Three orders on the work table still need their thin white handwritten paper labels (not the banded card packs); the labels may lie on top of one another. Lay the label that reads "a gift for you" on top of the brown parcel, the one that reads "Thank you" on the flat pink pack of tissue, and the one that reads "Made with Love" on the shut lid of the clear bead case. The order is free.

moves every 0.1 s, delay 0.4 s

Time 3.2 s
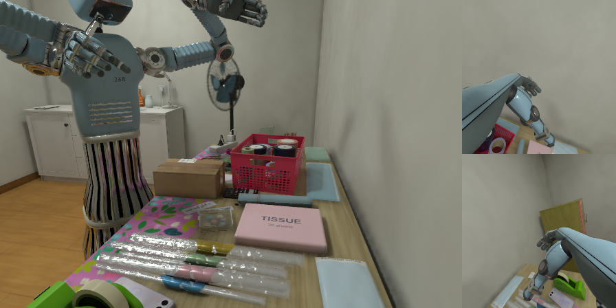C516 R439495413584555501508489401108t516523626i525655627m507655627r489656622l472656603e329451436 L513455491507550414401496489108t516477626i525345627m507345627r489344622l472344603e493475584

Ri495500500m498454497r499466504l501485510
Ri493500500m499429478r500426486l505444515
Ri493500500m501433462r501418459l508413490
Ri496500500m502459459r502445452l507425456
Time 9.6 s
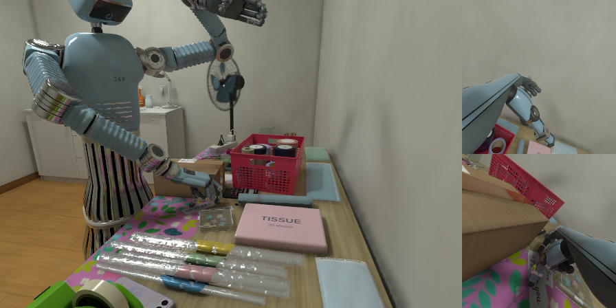C516 R478608471499600507598499521039t516545628i517631627m507569582r491563572l480561562e387517438 L512455492507550414401496489108t516477626i525345627m507345627r489344622l472344603e493475584

hold
R495506499t499489499i499514500
R491506498t499480500i499528499
R488506497t500470495i500530498
R486506495i501517498
R484506494500499499500t501482493i501499500
R484503493t500491497i500492502
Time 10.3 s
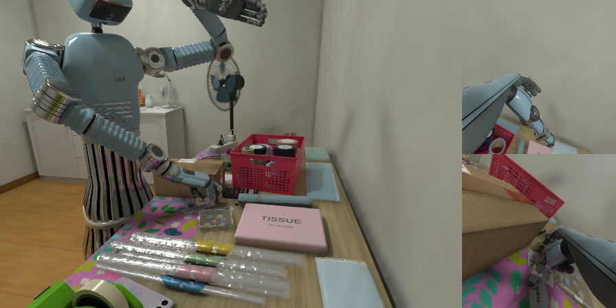C516 R478608471499600507598499521045t516542628i516638627m507569582r491563572l480561562e387517438 L513455492507550414401496489108t516477626i525345627m507345627r489344622l472344603e493475584

R484502492t500495498i500491502
R484502491t500503501i500492502
R484502489t500504501i500493502
R484502488
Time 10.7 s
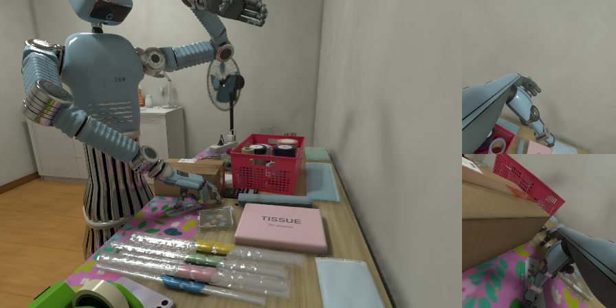C516 R471609469499600507598499522085t516513622i516659626m507569582r491563572l480561562e380518434 L513455492507550414401496489108t516477626i525345627m507345627r489344622l472344603e493475584

R484502488t499503501
R484503488
R484503488t498499500i499497502
R484503488t499498499
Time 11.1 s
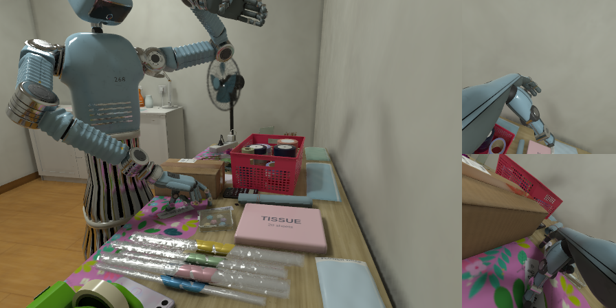C516 R465608465500600507598498522078t517516624i516654627m507569582r491563572l480561562e373518431 L513455492507550414401496490108t516477626i525345627m507345627r489344622l472344603e493475584

R484503489t499497499
R485503489
R487503490t499498499i500496502
R488503491t499498499
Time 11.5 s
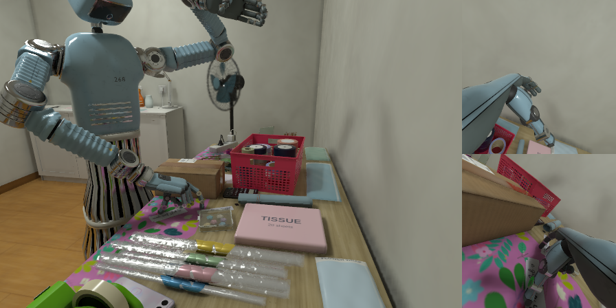C516 R459608460500600507598498522078t515516624i516654627m507569582r491563572l480561562e367517428 L513455492507550414401496489108t516477626i525345627m507345627r489344622l472344603e493475584

R489503492t500498499
R490502493
R494501495i500495502
R497498498t501503502
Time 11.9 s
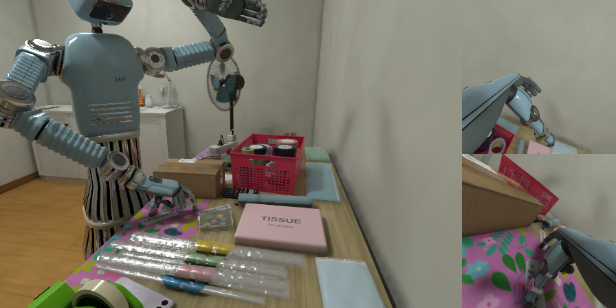C516 R455608457501600507598498522081t515514623i516655627m507569582r491563572l480561562e363517427 L513455492507550414401496489108t516477626i525345627m507345627r489344622l472344603e493475584

R498491499t501508504
R499485500t501509504
R500482500i500502499
R500483500i500503499
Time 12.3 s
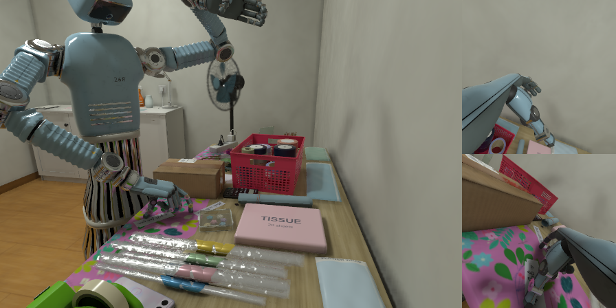C516 R452608454501600507598498522081t515513622i516653628m507568582r491563572l480561562e360516426 L513455492507550414401496489108t516477626i525345627m507345627r489344622l472344603e493475584

R500490500t500502500i500503498
Ri500502499
hold
hold
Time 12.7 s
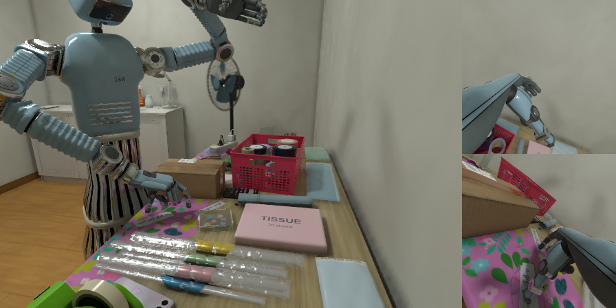C516 R451601454500600507598499522072t516522626i516652628m507568582r491563572l480561562e360510423 L513455492507550414401496489108t516477626i525345627m507345627r489344622l472344603e493475584

R495500499t500506500i500494500
R490502498500499501500t500508502i500488500
R488503497t500511501i500488500
R488504497500498500500t500510500i500488500
R489505497500498500500t500512500i500489500
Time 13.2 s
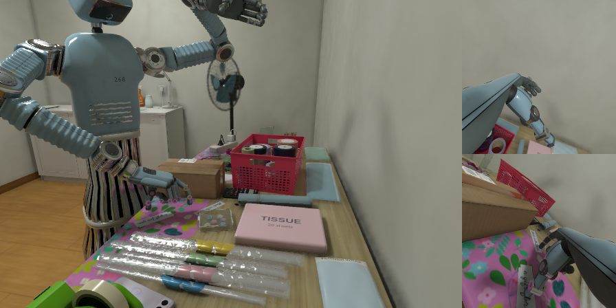C516 R451601454500600507598499522069t516525626i516653627m507568582r491563572l480561562e359509423 L513455492507550414401496489108t516477626i525345627m507345627r489344622l472344603e493475584

R490507498500499501500t500508500i500495500
R492508498500499501500i500496500
R494509498500498501500t500505498
R497509499
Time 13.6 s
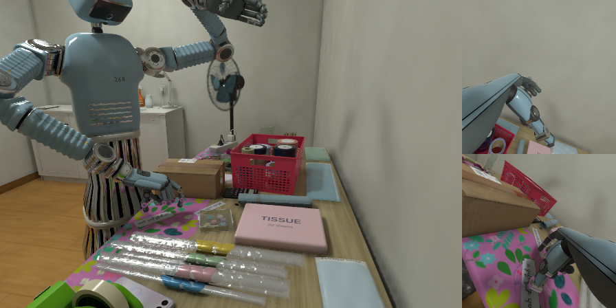C516 R446602453499600507597500524048t516537629i516636627m507569582r491563572l480561562e356509423 L513455492507550414401496489108t516477626i525345627m507345627r489344622l472344603e493475584

R499509500t500501500i500498500
R500507500t500501500i500496500m500499497r500500497l500500498
R500506501t500501500i500498500m500500499r500500499l501500500
R499506501t500502500i500501500r500501500
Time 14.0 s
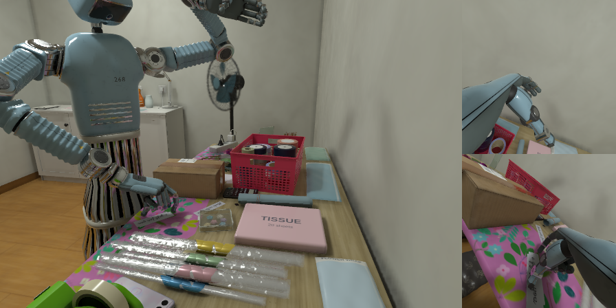C516 R443606452497600507597501526040t516544628i516633627m507569582r491563572l480561562e356511423 L513455492507550414401496489108t516477626i525345627m507345627r489344622l472344603e493475584

R498507500t500503500m500500501
hold
Rl500500501
Ri500501501
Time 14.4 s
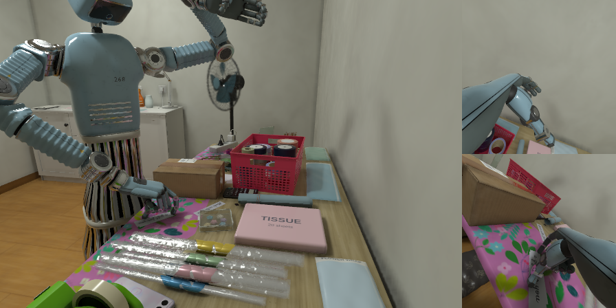C516 R444608453498600507597500526040t516544628i516631627m507569581r491562570l479561561e356512424 L512455492507550414401496489108t516477626i525345627m507345627r489344622l472344603e493475584

Rt499503500i500501502
R499506500
R499502501
R499498500
R500498500
R500498499t500499500
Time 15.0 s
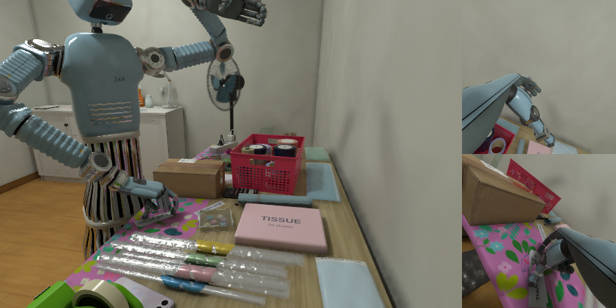C516 R443608452498600507597500526038t516546628i516632627m507570582r491563572l479561563e355512423 L512455492507550414401496489108t516477626i525345627m507345627r489344622l472344603e493475584

R499501499i500499499
R499504499
R499506500
R499507500
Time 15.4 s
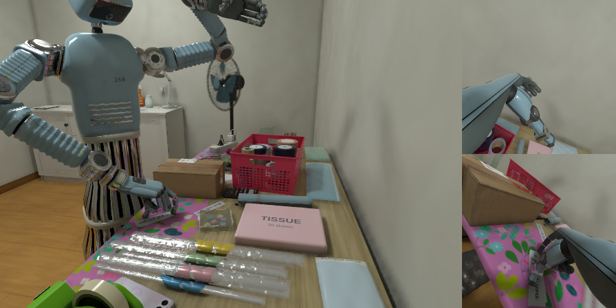C516 R443607452497600507597501526037t516547628i516633628m507570582r491563572l479561563e356511423 L513455492507550414401496489108t516477626i525345627m507345627r489344622l472344603e493475584

R499507500
hold
hold
R499507500t500488499i500513501
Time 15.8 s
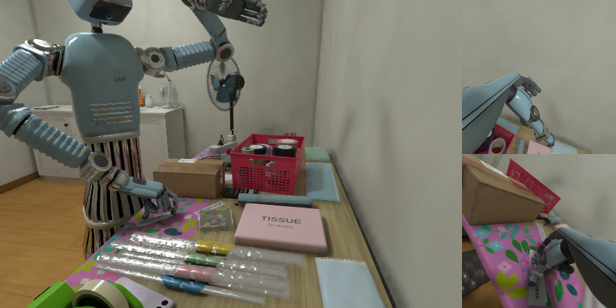C516 R443608452498600507597500526039t516546628i516632627m507570582r491563572l479561563e355512423 L512455492507550414401496489108t516477626i525345627m507345627r489344622l472344603e493475584

R500506500t500479499i501527500
R501506500t500470495i501530499
R502507501t501483497i501523497
R502505501t500485495i500505498
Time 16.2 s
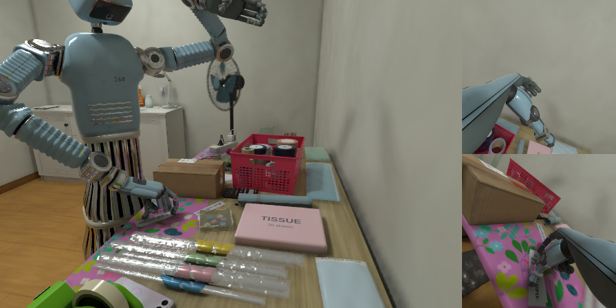C516 R443608452498600507597500526040t516544628i516632627m507570582r491563572l479561563e356512423 L512455492507550414401496489108t516477626i525345627m507345627r489344622l472344603e493475584

R502503501i500498500
R503503501t500494498i500494502
R503502501t500504502i500493503
R503502501t500509504i500493503
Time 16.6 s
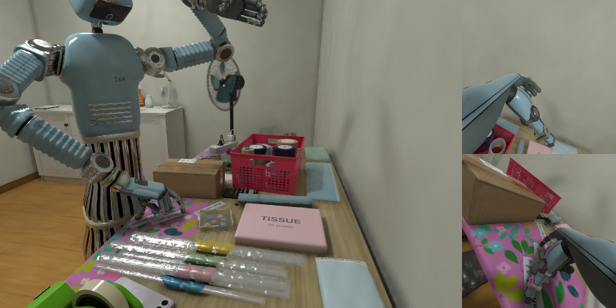C516 R444609452498600507596500526082t516518624i517664625m507569582r491563572l479561563e357513424 L513455492507550414401496489108t516477626i525345627m507345627r489344622l472344603e493475584

R504503501t500510504i500493503
R503503501t500507502i500494502
R503504501t500505501i500495502
R502505501t500503500i500496502
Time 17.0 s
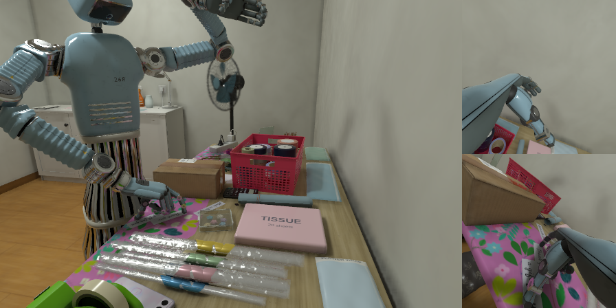C516 R446609453498600507597500526083t516515623i517659626m507569582r491563572l479561563e357513424 L512455492507550414401496489108t516477626i525345627m507345627r489344622l472344603e493475584

R502505501
R502505501i499498501
R502505501
R501504500
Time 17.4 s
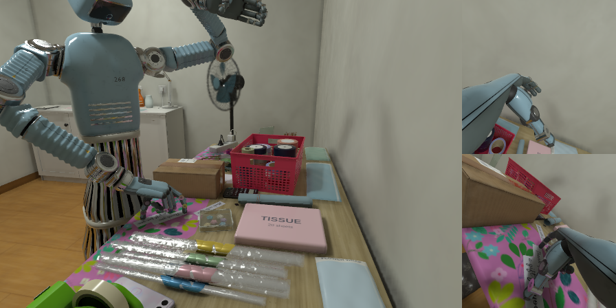C516 R447608453498600507597500526071t516524626i517653628m507569582r491563572l479561563e359513424 L512455492507550414401496489108t516477626i525345627m507345627r489344622l472344603e493475584

R500501500i499500500
R500494500t499499500
R500486500i500501500
R500482500t500498500i501502500
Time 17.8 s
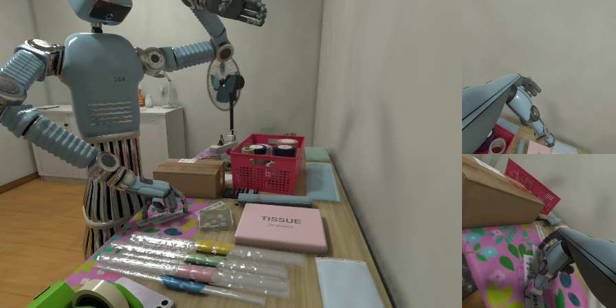C516 R448608453498600507596500526068t517526626i516652628m507569582r491563572l479561563e360513425 L512455492507550414401496489108t516477626i525345627m507345627r489344622l472344603e493475584

R499483500
R500490500
hold
hold
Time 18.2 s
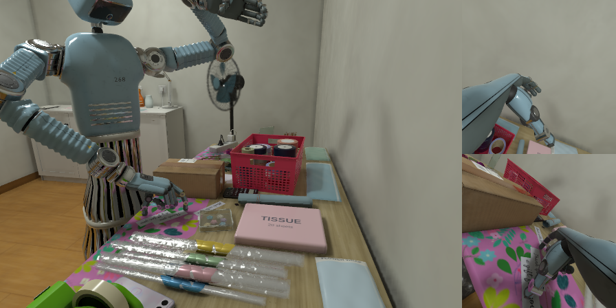C516 R448604453498600507597501526070t516525626i516653628m507569582r491563572l479561563e360510424 L513455492507550414401496489108t516477626i525345627m507345627r489344622l472344603e493475584

hold
R498499499500503500500t500508501i500489499
R496499497500506500500t500510502
R495499497500507500500t500511500i500489499e490503499
R495500498500508500500t500512500i500488500
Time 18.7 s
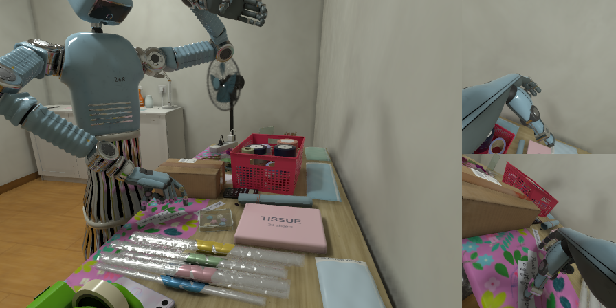C516 R448601453497600507597501526071t516524626i516654628m507569582r491563572l479561563e360506422 L513455492507550414401496489108t516477626i525345627m507345627r489344622l472344603e493475584

R495500497500509500500t500510500i500487501
R495500497500509500500i500487500
R495501497500508500500i500488500
R495501497500508500500t500504498i500488499
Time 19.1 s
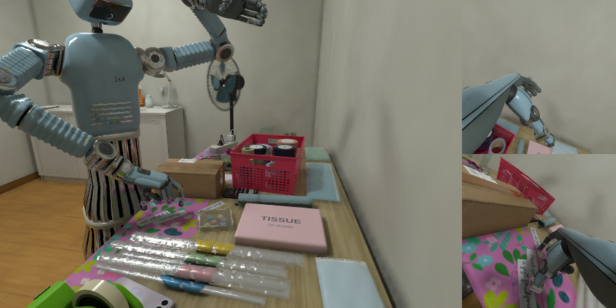C516 R447600453497600507598501519057t516533628i516643627m507569582r491563572l479561563e357507422 L512455492507550414401496489108t516477626i525345627m507345627r489344622l472344603e493475584

R496500497500509500500t500504499i500488500
R495501497500509500500t500511500i500495500
R496501498500508500500t500512500i500495500
R495501497500508500500t500512500
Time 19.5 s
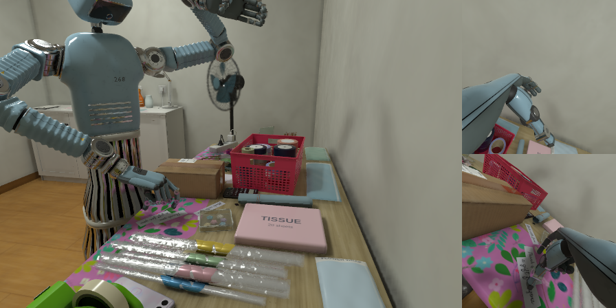C516 R445601451498600507600501504039t516542628i516625627m507569582r491563572l479561563e351511423 L513455492507550414401496489108t516477626i525345627m507345627r489344622l472344603e493475584

R495501497500509500500t500512499
R496501497499509500500t499501500i500498500m500499499l501500500
R496501498499508500500t499501500i500497500m500498496r500500497l501500497
R496501498500508500500t499505499i500500501m500499500r499500500l501500500
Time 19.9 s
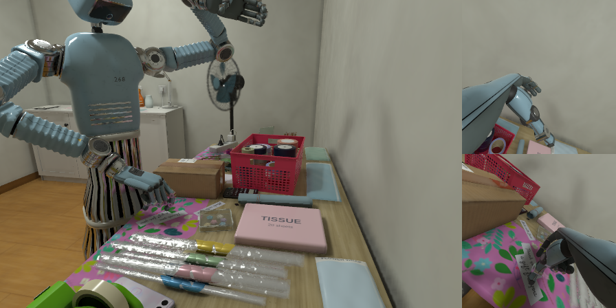C516 R443601450499600507600501493026t517550628i516617627m507570582r491563572l479561563e347515424 L513455492507550414401496489108t516477626i525345627m507345627r489344622l472344603e493475584

R495501497500509500500t499505499i500501500m500499500
R495501497500509500500t499505499
R495501497500508500500t499500500i500499500
R496501497500508499500t499502500i500501500
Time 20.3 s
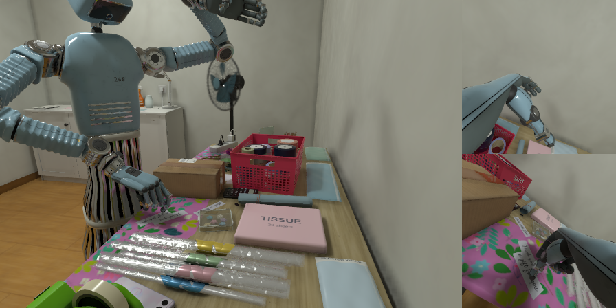C516 R441601449500600507598502480018t517556628i516613627m507570582r491563571l479561562e344519425 L513455492507550414401496489108t516477626i525345627m507345627r489344622l472344603e493475584

R495501497500509500500e497508504
R495501498500509500500i500501500e499507503
R496502498500508500500
R496502497500508500500
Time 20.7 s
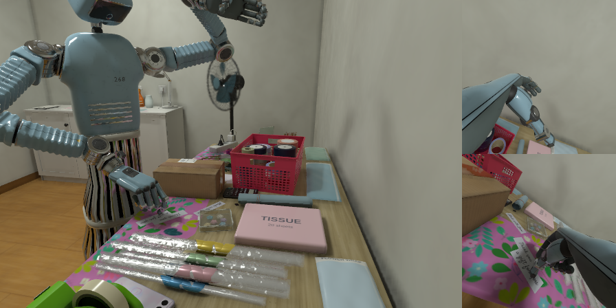C516 R439602447501600507594501466014t517561627i516614627m507570582r490563572l479561563e340524428 L513455492507550414401496489108t516477626i525345627m507345627r489344622l472344603e493475584

R496501497500509500500
R495502498500509500500
R496502497499508500500
R496502498499508500500
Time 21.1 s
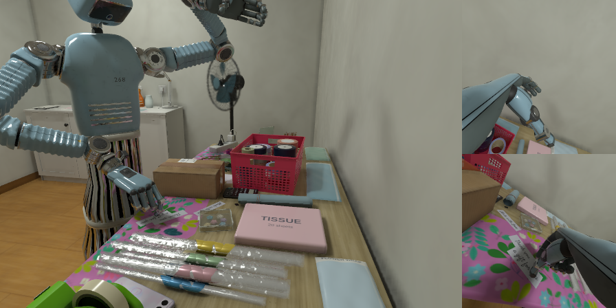C516 R437602446502600507589501454013t517562627i516615627m507570582r490563572l479561563e339527429 L513455492507550414401496489108t516477626i525345627m507345627r489344622l472344603e493475584

R496502498500509500500
R496503498500509500500
R496503497500509500500
R496504498500508500500
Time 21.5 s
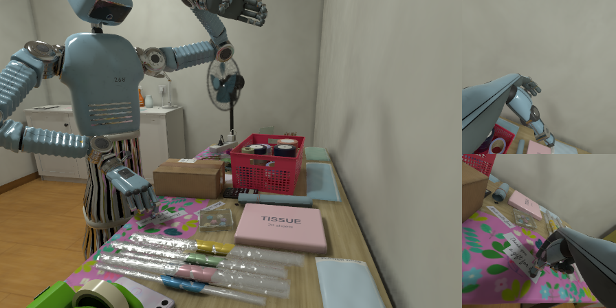C516 R435603445503600506582501443013t517562627i516615627m507570582r490563572l479561563e339531432 L513455492507550414401496489108t516477626i525345627m507345627r489344622l472344603e493475584

R497504499500508500500e505506505
R499504499499507500500e506505505
R500505499e504505504
R499507500
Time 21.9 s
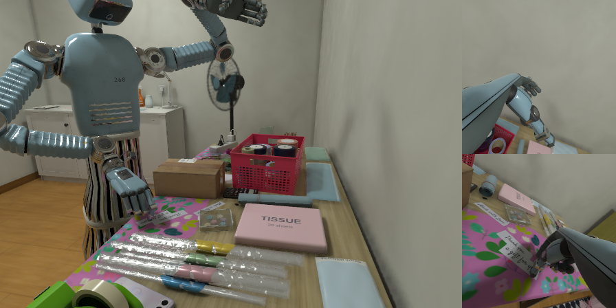C516 R434604444504600506575501433013t517562627i516615627m507570582r490563572l479561563e339534434 L513455492507550414401496489108t516477626i525345627m507345627r489344622l472344603e493475584

R499507500
R500506500
R500505501
R500506501t499500500i500500501
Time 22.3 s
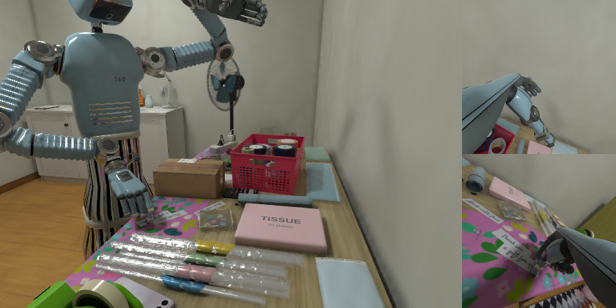C516 R433607443504600505568501427013t517562627i516615627m507570582r490563572l479561563e340537436 L513455492507550414401496489108t516477626i525345627m507345627r489344622l472344603e493475584

R500506501501500501500t499502500i500497501m500499498r500500498l501500499
Rt499505499i500494500m500499496r500500496l501500496
hold
Rm501499496r500500496l501500496
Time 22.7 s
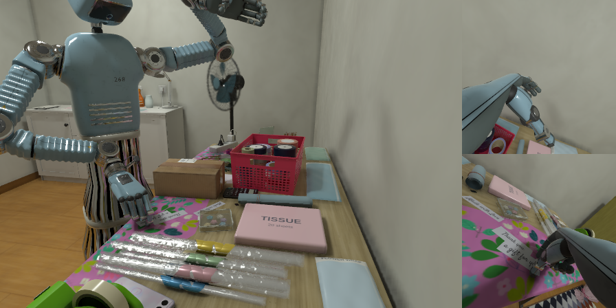C516 R433608443505600505568500427013t517562627i517613626m507570582r490563572l479561563e340538437 L512455492507550414401496489108t516477626i525345627m507345627r489344622l472344603e493475584

Rt499503500m501499496r500500496l501500497
Ri500496501r500500496l501500497
Rt499505499i501492500m500499496r500500496l501500497
Rt499510498i502486499r500500496l500500497
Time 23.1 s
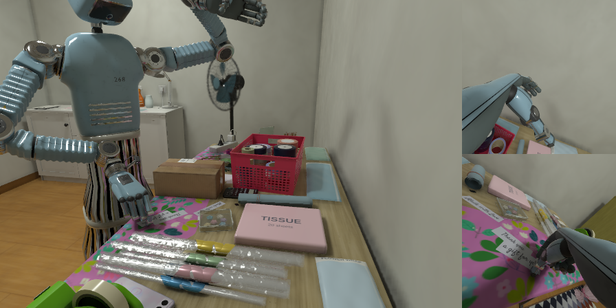C516 R434608443505600505568500427008t517565627i516610626m507570580r490563568l479561559e340538437 L513455492507550414401496489108t516477626i525345627m507345627r489344622l472344603e493475584

Rt499511498i502486499l500500497
Rt499510498i501489499m501499496r499500497l500500497
Rt499509500i501491500r499501497l500501497
Rt499507497m500499496
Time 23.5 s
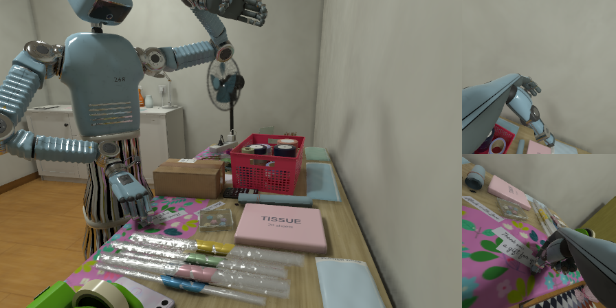C516 R434608443505600505568500427003t518568627i516607625m507569579r491562564l479561555e340538437 L513455492507550414401496489108t516477626i525345627m507345627r489344622l472344603e493475584

Ri501494500m500499496
Rt498507497i501490499m501500496r500502498
R500505499t498509498m501499496
R499500499501500499500t498508498i501492499m501499496
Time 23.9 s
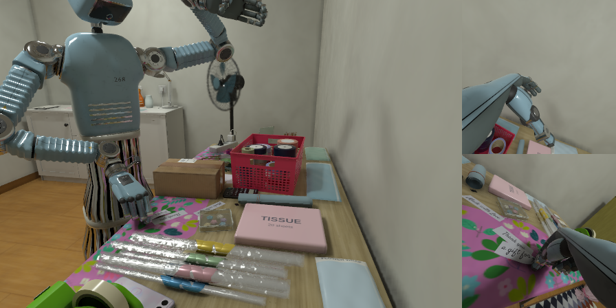C516 R434608443504600505568501427000t518577626i518596625m507568577r490562560l478562552e340538437 L512455492507550414401496489108t516477626i525345627m507345627r489344622l472344603e493475584

R498494499502500498500m501499496
R498484499504501495500t498509497m501499496
R499474499506501493500
R499472499506500493500t498508497m500499496r499501500e487484490
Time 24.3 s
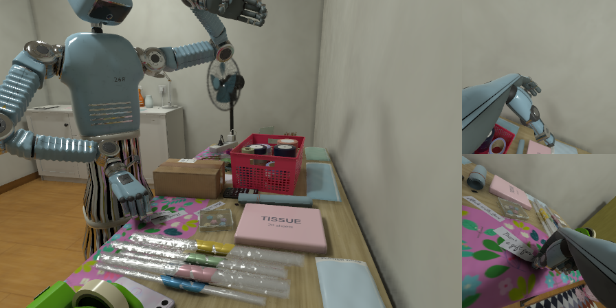C516 R434608444504600506568501427000t519579626i518594626m507569574r491564558l478562551e340538437 L512455492507550414401496489108t516477626i525345627m507345627r489344622l472344603e493475584

R499473498505500494500m500499496
R499482499504500496500
R499493500i501492498
hold
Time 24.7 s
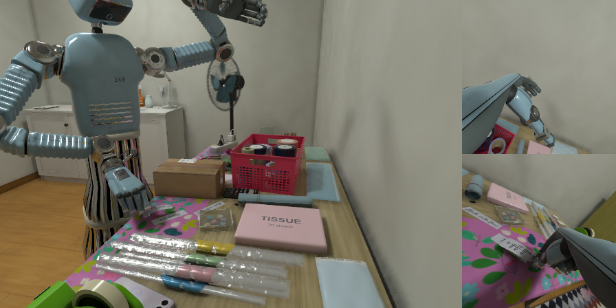C516 R433602444511599512568502426000t519579626i518595627m507572572r491564558l478562551e336535435 L513455492507550414401496489108t516477626i525345627m507345627r489344622l472344603e493475584

hold
R504493508502498498500
R508487516505497495500
R512484524508496492500
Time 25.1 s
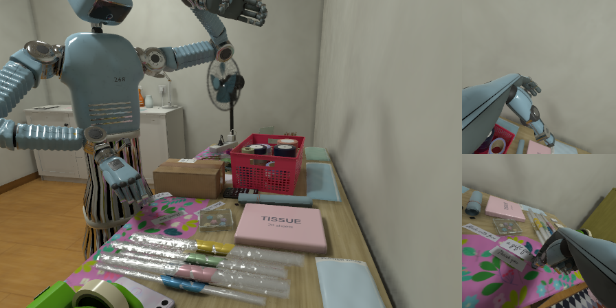C516 R433594443517597517568501426000t519580626i518595627m507571571r490565558l478562551e332531433 L512455492507550414401496489108t516477626i525345627m507345627r489344622l472344603e493475584

R515484530511495490500
R519483536511494490500e507506503
R522483541510493492500
R525483545507492495500
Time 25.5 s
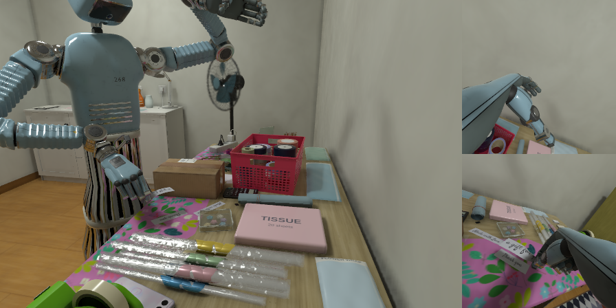C516 R436590448521595522570501429000t519580626i518595627m507571570r490565558l478562551e332531433 L513455492507550414401496489108t516477626i525345627m507345627r489344622l472344603e493475584

R526484546502492499500e537508505
R526485547496491504500e552504505
R526486547491491507500e562502509
R524489544489492508500e565499514
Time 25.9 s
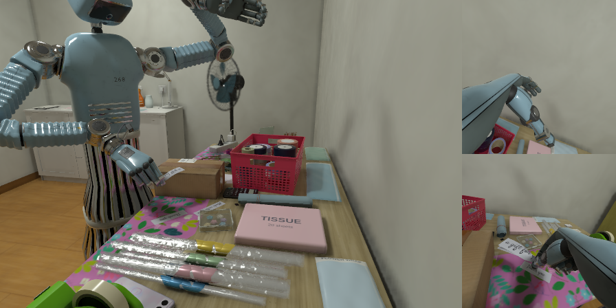C516 R445583465530587539577502436000t518580626i518595627m507572570r490565558l478562551e338535435 L513455492507550414401496489108t516477626i525345627m507345627r489344622l472344603e493475584

R521493539488493508500e560496518
R515502529489495507500e545497519
R510510519492497504500e527500516
R504514509496498502500
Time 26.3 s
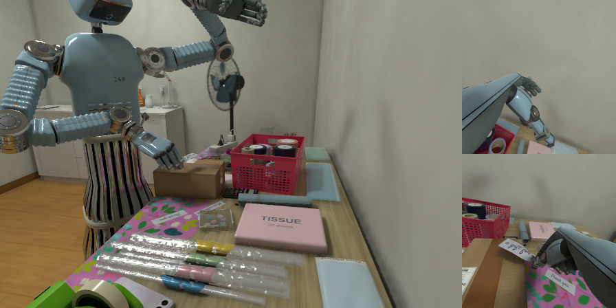C516 R457577485519592535584503446000t518580626i518595627m507572570r490565558l478562551e363536438 L513455492507550414401496489108t516477626i525345627m507345627r489344622l472344603e493475584

R501514502
R499509499
hold
R500500500
